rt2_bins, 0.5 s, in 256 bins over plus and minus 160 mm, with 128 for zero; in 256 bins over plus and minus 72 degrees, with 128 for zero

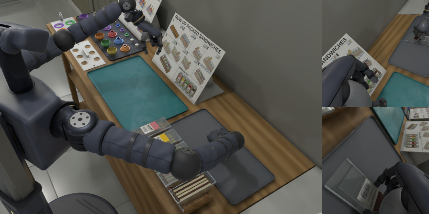R 491 -522 23, 26 -10 -96, 41 91 1, 30, tips 15 16 124, 15 77 125, 6 44 67, -10 40 59, -21 40 54. L 605 -113 296, -21 -12 -97, -50 87 0, 19, tips 15 -23 124, 15 -71 125, 7 -43 74, -10 -40 66, -21 -39 60. Base. Camera -345 -781 1111, 59 39 -71, 55 -83 0

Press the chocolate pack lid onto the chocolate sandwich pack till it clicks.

0 123 128 185 128 128 128 216 128 128 128 128 128 128 128 128 125 128 129 126 128 129 126 128 128 128 128 128 128 204 128 128 128 128 128 128 128 128 128 128 128 128 128 128 128 128 128 128
